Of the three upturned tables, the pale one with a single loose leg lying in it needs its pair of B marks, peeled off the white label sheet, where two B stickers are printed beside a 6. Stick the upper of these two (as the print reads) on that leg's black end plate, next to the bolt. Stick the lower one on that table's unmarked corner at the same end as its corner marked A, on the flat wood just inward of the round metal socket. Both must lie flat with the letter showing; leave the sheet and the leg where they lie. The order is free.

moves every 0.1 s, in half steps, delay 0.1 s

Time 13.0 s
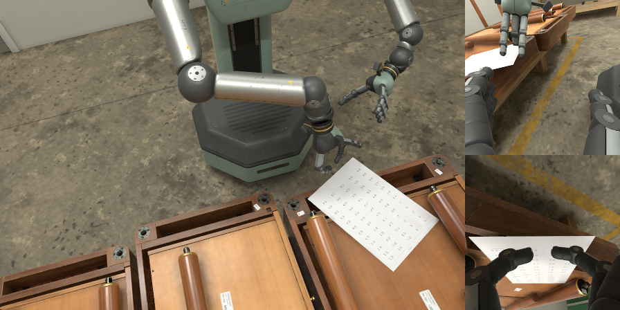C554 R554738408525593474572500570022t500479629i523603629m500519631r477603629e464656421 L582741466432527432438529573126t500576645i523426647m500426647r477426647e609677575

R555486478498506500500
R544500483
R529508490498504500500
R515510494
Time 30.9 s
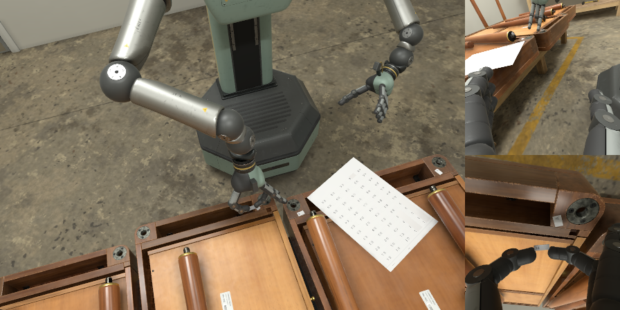C554 R487739372508593464591508540014t500483629i523592638m500514631r477592638e412648419 L582742466432527432438529573126t500576645i523426647m500426647r477426647e609676575

R422476451502506498500t500502500m500497498
R419482461502506498500e452480515
R414488466500506498500e446482520
R413492472500504498500e447488524
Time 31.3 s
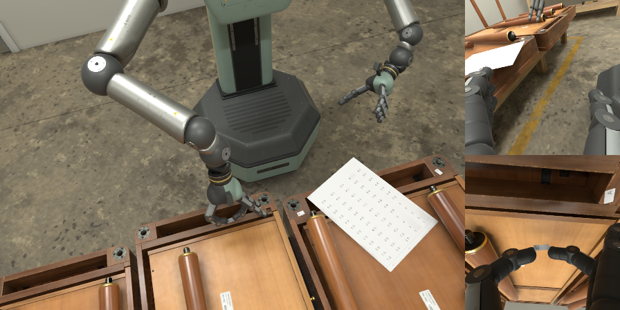C554 R470734362508593464593506536014t500483629i523592638m500514630r477592638e401644423 L582742466432527432438529573126t500576645i523426647m500426647r477426647e609677575

R408494477500506498500e446490528
R408496481502506498500
R407500485502506498500
R410504491500504498500
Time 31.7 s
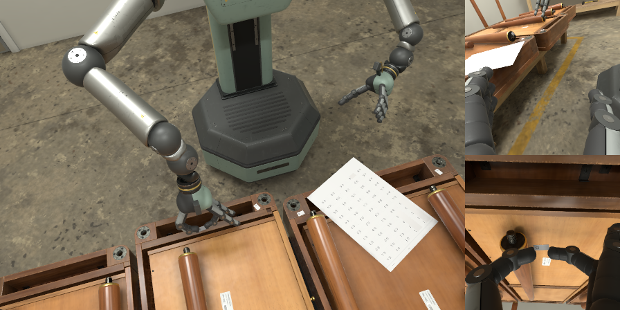C554 R450733357508593465595504532014t500483630i523592638m500514630r477592638e390642429 L582741467432527432438529573126t500576645i523426647m500426647r477426647e609676575

R408508495500504498500
R407512502501506496500
R410516509501506496500
R413518515500506498500
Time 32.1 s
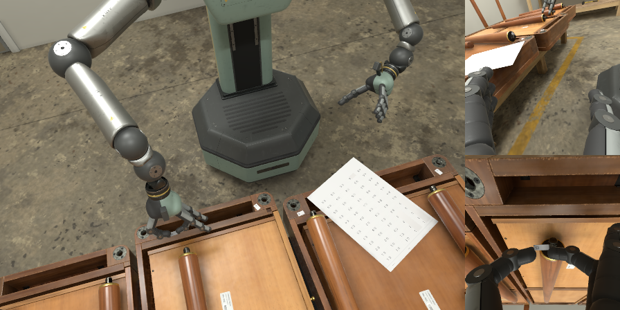C554 R430736356509593465596502528014t500483630i523592638m500514630r477592638e380642437 L582741466432527432438529573126t500576645i523426647m500426647r477426647e609676575

R430520516500506498500
R446518518502504498500
R464514515
R476510514500502500500
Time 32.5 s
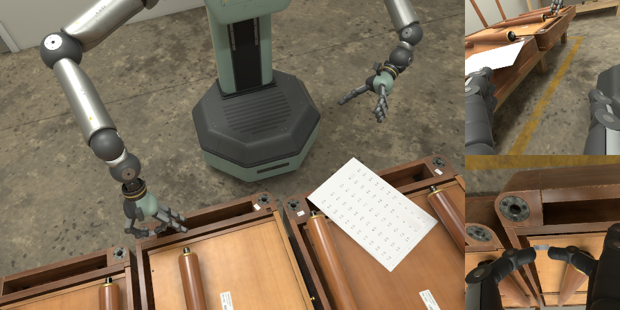C554 R416740360509593465597500525014t500483630i523592638m500514630r477592638e374642443 L582741466432527432438529573126t500576645i523426647m500426647r477426647e609676575

R489504508
hold
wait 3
R502498500
hold
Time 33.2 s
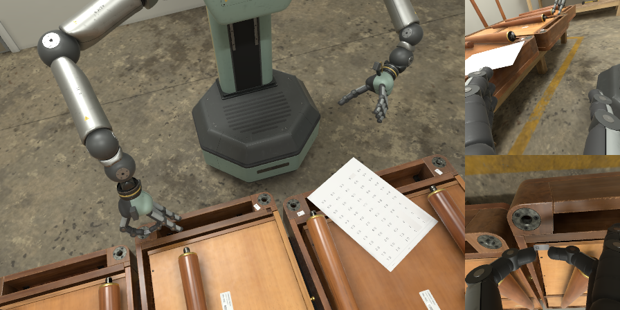C554 R414741361509593465597500524014t500483630i523592638m500514630r477592638e373642444 L582741466432527432438529573126t500576645i523426647m500426647r477426647e609676575

hold
hold
R502514488e512500486
R505528477
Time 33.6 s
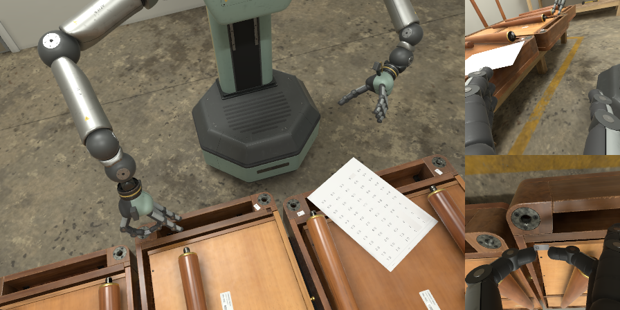C554 R414742360509593465597500524014t500483630i523592638m500514630r477592638e374642443 L582741467432527432438529573126t500576645i523426647m500426647r477426647e609677575

R504532483
R501530496
R500522500
R498516502
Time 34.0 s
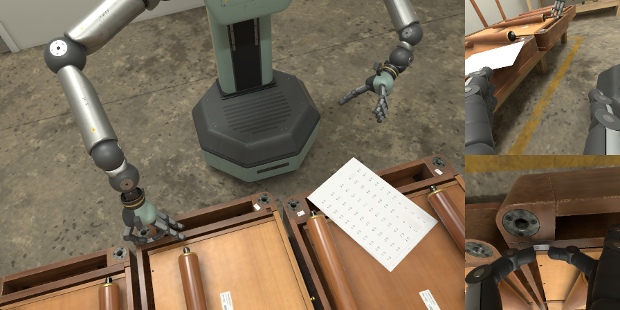C554 R415749357509593465597500524014t500483630i523592638m500514630r477592638e378645440 L582741466432527432438529573126t500576645i523426647m500426647r477426647e609677575

R498508502
hold
hold
R500500502t500501500i500503498m500498500r500503498
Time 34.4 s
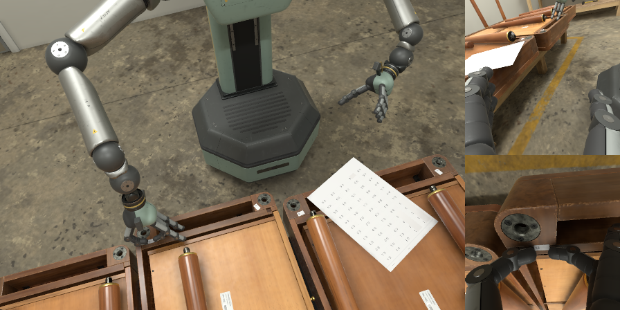C554 R415750357509593465597500524014t500483629i523592638m500515630r477592638e378645440 L582741467432527432438529573126t500576645i523426647m500426647r477426647e609677575

R500498502t500500501i500501500m500499500r500501500
R500496502t500499500m500501500
R500494502500500498500
R500490500502500490500t500498500i500499501m500502500r500499501
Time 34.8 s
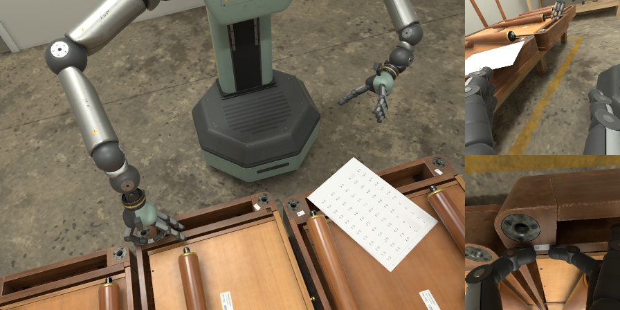C554 R415749357509593465597500525015t500483629i523592637m500515631r477592637e378645440 L582741466432527432438529573126t500576645i523426647m500426647r477426647e609677575

R500486500504500483500t500497500i500504497m500503500r500504497
R508490503502500488500i500507495m500503500r500507495
R519498505
R517508506i500507494r500507494
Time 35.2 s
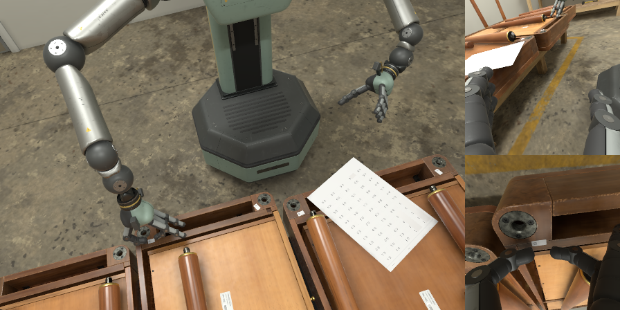C554 R417748358517593467597491524020t500480629i523597634m500518631r477597634e377645441 L582741466432527432438529573126t500576645i523426647m500426647r477426647e609677575

R507512503
R500508502
Ri500502498r500502498
hold
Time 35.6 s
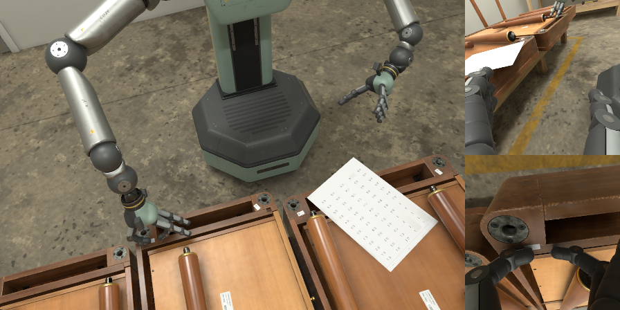C554 R418749358517593467597492524021t500480628i523602630m500518631r477602630e377646441 L582741466432527432438529573126t500576645i523426647m500426647r477426647e609677575

hold
R511482508t500499501
R526460514500496500500
R552448521500492500500
R577450527498488502500
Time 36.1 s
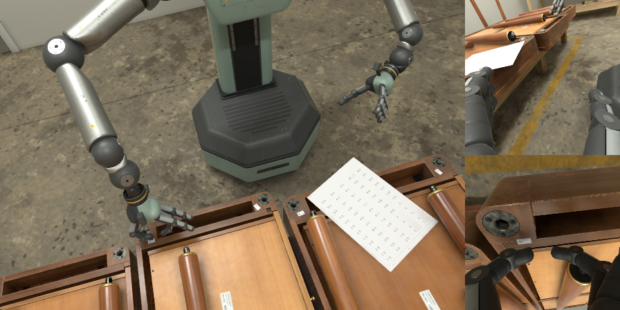C554 R423743361518593467596491527021t500480629i523603629m500518631r477603629e376643442 L582741466432527432438529573126t500576645i523426647m500426647r477426647e609677575

R592458531498488502500
R596466532500490502500e521492477
R598474532500490502500e530494469
R602478531498490502500
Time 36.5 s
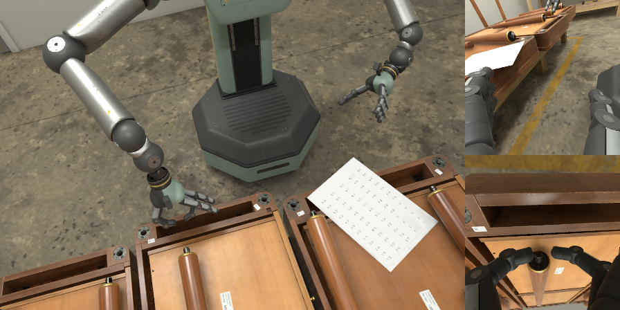C554 R444735367518593468593494535021t500480629i523603629m500518631r477603629e380642438 L582741466432527432438529573126t500576645i523426647m500426647r477426647e609677575

R600484532498492502500
R600486532500492500500
R602488531500492500500
R601490529498492500500e563504458
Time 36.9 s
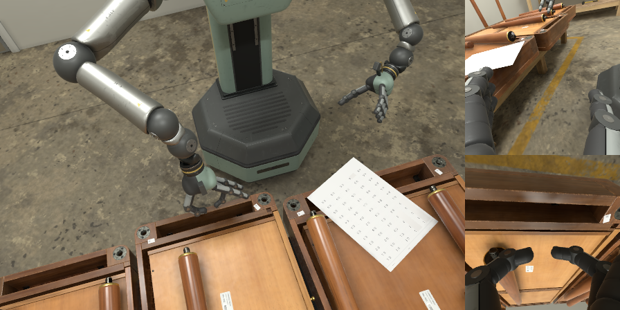C554 R466733374519593469591495541021t500480629i523603629m500518631r477603629e389644430 L582741466432527432438529573126t500576645i523426647m500426647r477426647e609677575

R601492529498494502500
R599494530500494502500
R602496531500492500500
R601498529500492500500
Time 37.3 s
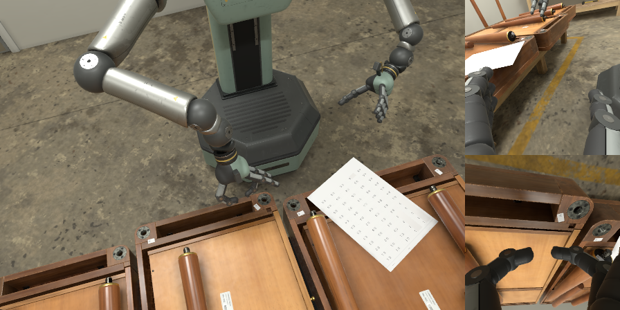C554 R489731381520593469589496546021t500480629i523603629m500518631r477603629e405645422 L582742466432527432438529573126t500576645i523426647m500426647r477426647e609676575

R599500530498494500500
R601500529498492500500e593504474
R601502529498492502500
R601502527498494502500
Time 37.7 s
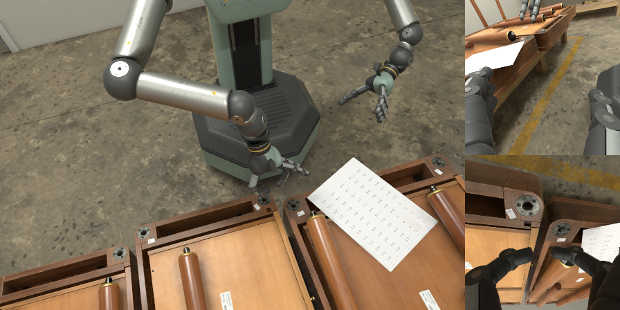C554 R511732387521593470586497550021t500480629i523603629m500518631r477603629e425647416 L582742466432527432438529573126t500576645i523426647m500426647r477426647e609677575

R601506527500494500500
R601506527500492500500
R599508528498492500500
R601510527498492500500
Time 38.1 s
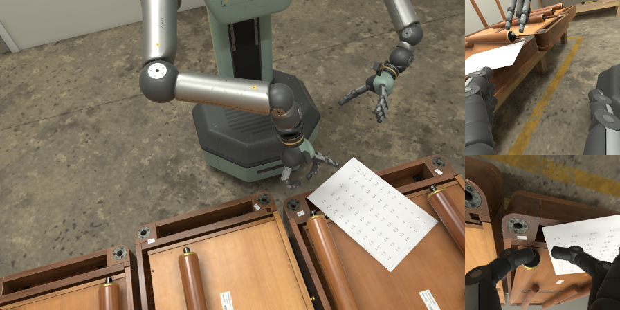C554 R533734393521593471584498555021t500480629i523603629m500518631r477603629e446650416 L582742466432527432438529573126t500576645i523426647m500426647r477426647e609677575

R599514526498490500500
R601518524498490502500e601502524
R598522522498490502500
R596524520498490500500
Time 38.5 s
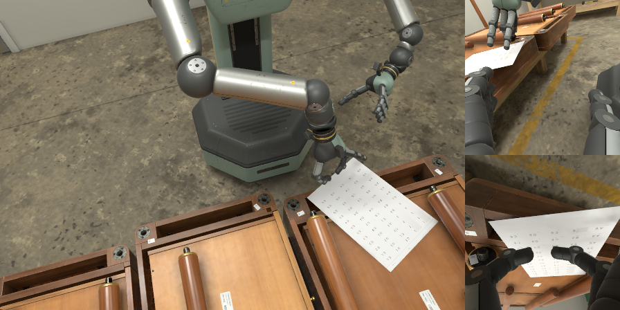C554 R555738398522593472579500561021t500480629i523603629m500518631r477603629e468651421 L582742466432527432438529573126t500576645i523426647m500426647r477426647e609676575

R577528517498490500500
R560528509498492500500
R537524505
R522518501500498498500
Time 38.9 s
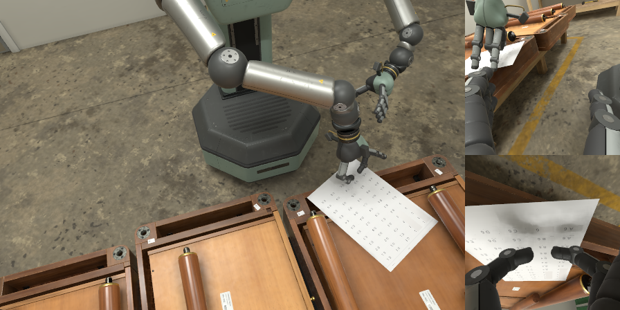C554 R569745401522593472576501565021t500480629i523603629m500518631r477603629e483654429 L582742466432527432438529573126t500576645i523426647m500426647r477426647e609676575

R510508501
hold
hold
hold
R498498500
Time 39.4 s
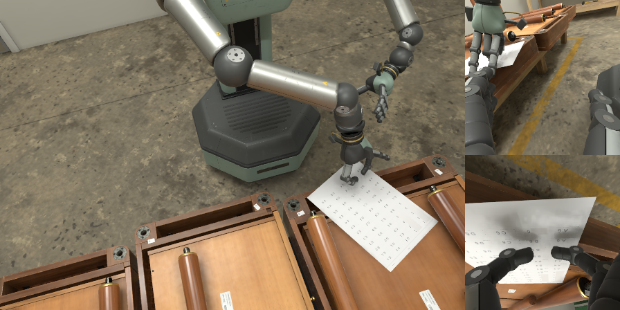C554 R571746401523593472576500565021t500480629i523603629m500518631r477603629e484655430 L582742467432527432438529573126t500576645i523426647m500426647r477426647e609676575

hold
hold
R496498501
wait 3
R500510498500502500500
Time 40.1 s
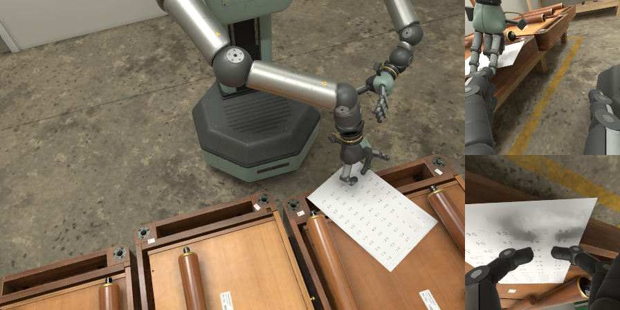C554 R570746401523593472576500565021t500480629i523603629m500518631r477603629e483655430 L582742466432527432438529573126t500576645i523426647m500426647r477426647e609676575

R501520496500504500500
R502522500
R502516500
R498508500
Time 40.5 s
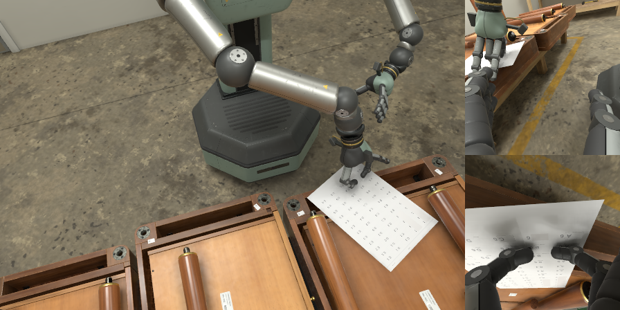C554 R571750400523593472577500564021t500480629i523603629m500518630r477603629e485657432 L582742466432527432438529573126t500576645i523426647m500426647r477426647e609676575

hold
Rm500501501
hold
Rt500501501m500499501
Rt500504501m500496501
hold
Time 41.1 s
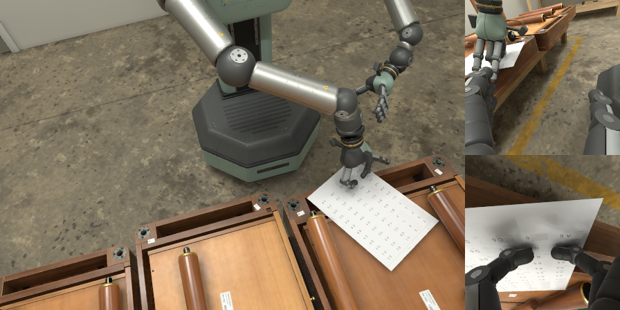C554 R571750400523593472577500564019t500481628i523603629m500517630r477603629e485657432 L582742467432527432438529573126t500576645i523426647m500426647r477426647e609677575

Rt500504501m500496501
Rt500499500m500500501
Rt500500499i500497503m500498499r500497503
Ri500494505m500497498r500494505
Rt500502500m500497499
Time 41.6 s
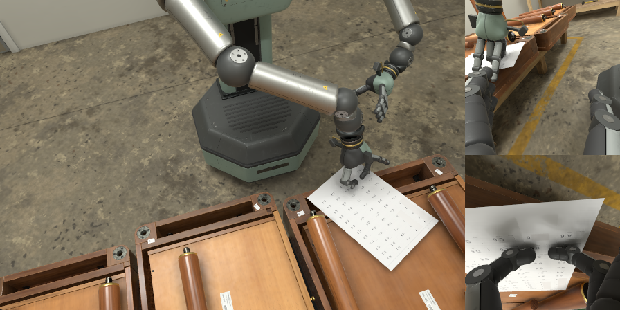C554 R571750400523593472577501564015t500482628i523602630m500514629r477602630e485657432 L582742466432527432438529573126t500576645i523426647m500426647r477426647e609677575

Ri500494505r500494505
Ri500494505r500494505
Ri500493505r500493505
R498504502498500502500i500496503r500496503
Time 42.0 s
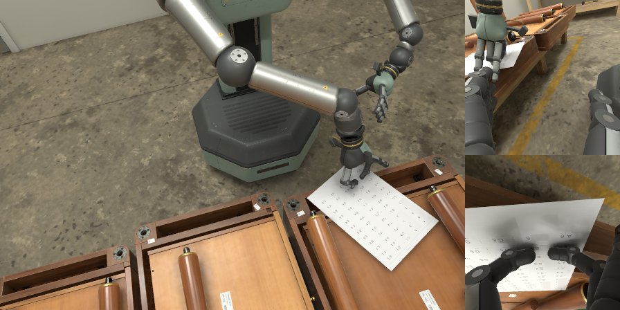C554 R571750400523593472577501564014t500482628i523595636m500514629r477595636e485657432 L582741467432527432438529573126t500576645i523426647m500426647r477426647e609677575

R500504502491500509500i500499500r500499500
R500502502486500516500i500500499m500498500r500500499
R500502502490500514500t500501500r500499500
Rm500501502r500497502
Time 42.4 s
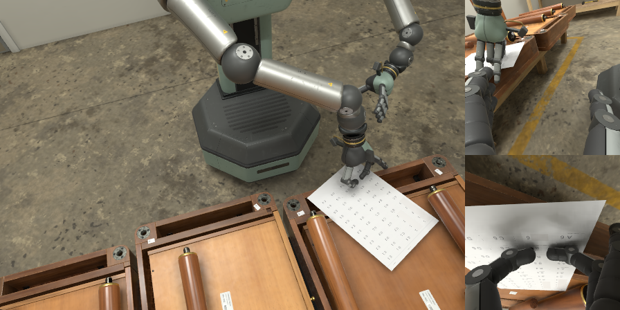C554 R571750400516593466576510564012t500482629i523591638m500512628r477595635e491656436 L582742467432527432438529573126t500576645i523426647m500426647r477426647e609677575

Rt500501500i500502499m500501502r500498502
Ri500503499r500499501
Rt500501500i500503499
R496496499501502496500t500499500i500503498m500503502r500501499
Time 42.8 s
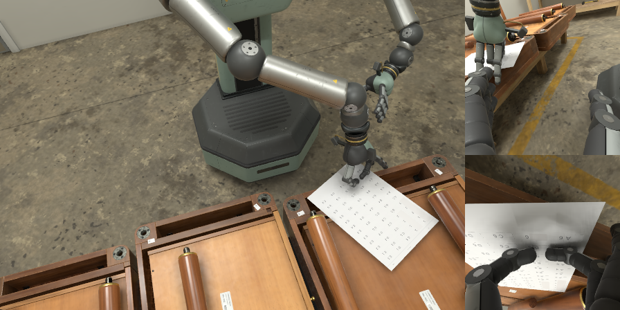C554 R571750400515593466576511564010t500483629i523594636m500511628r477595635e492656436 L582741467432527432438529573126t500576645i523426647m500426647r477426647e609677575

R494490499507502491500t500497500i500505495m500506502r500504497
R496486499510500488500t500496501i500507494m500507502r500506495
R498482500509500491500i500509492m500506501r500507495
R498486500505500493500t500498500
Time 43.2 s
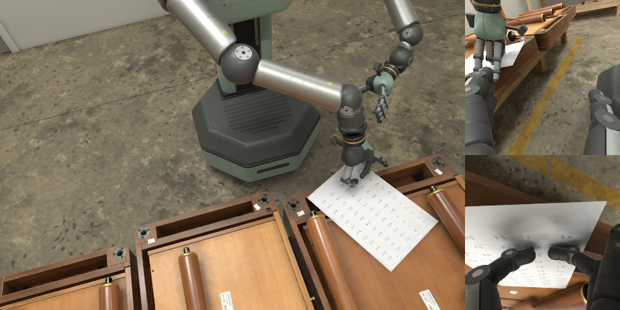C554 R571748400521593471577503564018t500481629i523597634m500516630r477599632e486656432 L582742466432527432438529573126t500576645i523426647m500426647r477426647e609677575

Ri500504496
Ri500504496
Ri500503498
Ri500502498
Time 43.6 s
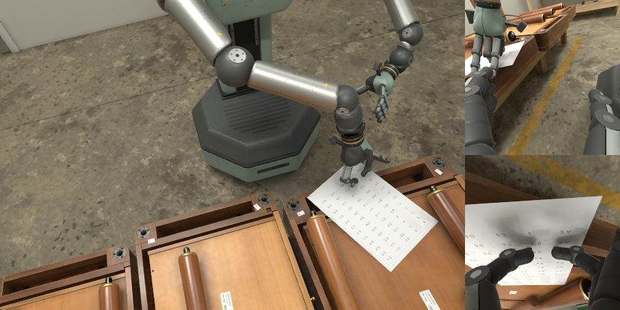C554 R571747400523593472577501564021t500480629i523599632m500519631r477601630e485656431 L582742466432527432438529573126t500576645i523426647m500426647r477426647e609676575

Ri500503497r500502498
R500500502
R500504502
R500510502
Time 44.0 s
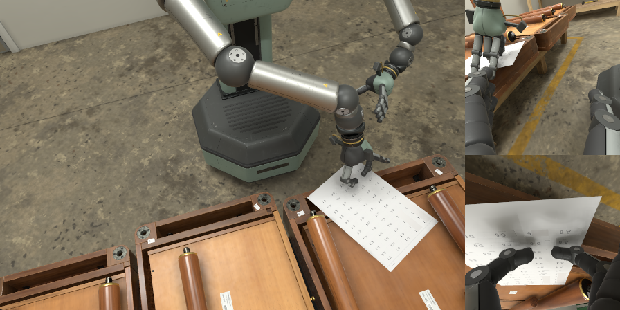C554 R571748400523593472577501564022t500480629i523602629m500519631r477601631e485656431 L582742467432527432438529573126t500576645i523426647m500426647r477426647e609676575

R500514500
R498514500
hold
R496504503
